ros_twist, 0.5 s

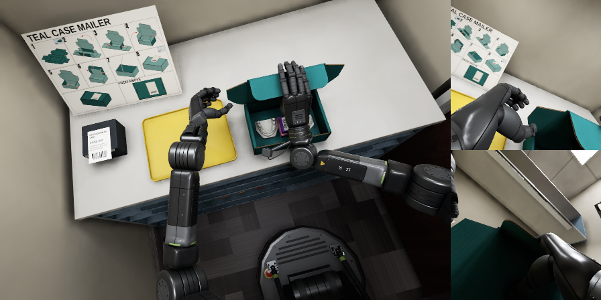R 640 23 1044, 99 -5 -13, 13 0 99, 96, tips 15 -10 124, 21 102 125, 4 103 126, -13 104 122, -28 105 102. L 639 200 1037, 37 -80 -47, -91 -42 0, 42, tips 15 -18 124, 21 -75 126, 4 -76 125, -12 -77 122, -27 -78 109. Base. Camera 248 218 1704, 34 1 -94, -24 -96 -10

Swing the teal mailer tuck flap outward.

right_twist: {linear: {x: 0.004, y: 0.000, z: 0.095}, angular: {x: 0.00, y: 0.00, z: 0.00}}
right_gripper: {position: 0.096}
right_thumb: {thumb_x: 0.000, thumb_y: -0.003, thumb_z: 0.000}
right_index: {index_x: 0.000, index_y: 0.003, index_z: 0.000}
right_middle: {middle_x: 0.000, middle_y: 0.003, middle_z: 0.002}
right_ring: {ring_x: 0.000, ring_y: 0.005, ring_z: 0.000}
right_little: {little_x: 0.000, little_y: 0.003, little_z: -0.002}
left_twist: {linear: {x: 0.000, y: 0.000, z: 0.000}, angular: {x: 0.00, y: 0.00, z: 0.00}}
left_gripper: {position: 0.042}
left_thumb: {thumb_x: 0.000, thumb_y: 0.000, thumb_z: 0.000}
left_index: {index_x: 0.000, index_y: 0.000, index_z: 0.000}
left_middle: {middle_x: 0.000, middle_y: 0.000, middle_z: 0.000}
left_ring: {ring_x: 0.000, ring_y: 0.000, ring_z: 0.000}
left_little: {little_x: 0.000, little_y: 0.000, little_z: 0.000}
cmd_vel: {linear: {x: 0.000, y: 0.000}, angular: {z: 0.000}}
